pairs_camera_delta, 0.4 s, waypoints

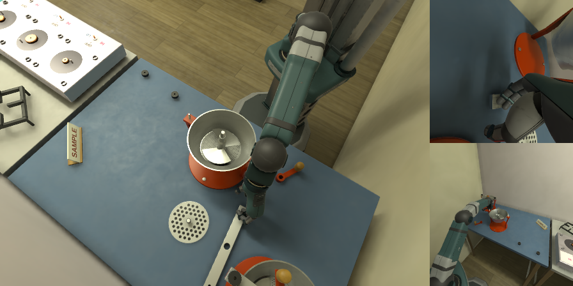R 76 173 702, -38 18 91, 20 97 -11, 42, tips 15 18 124, 21 75 125, 4 76 125. Camera 741, 3 -43 -90

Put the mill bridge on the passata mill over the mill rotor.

position x=+64 y=-15 z=+9 rotation rx=+0.3 ry=-1.9 rz=-4.3 grip=+1 thumb thumb_x=+0 thumb_y=+0 thumb_z=+0 index index_x=+0 index_y=+0 index_z=+0 middle middle_x=+0 middle_y=+0 middle_z=+0
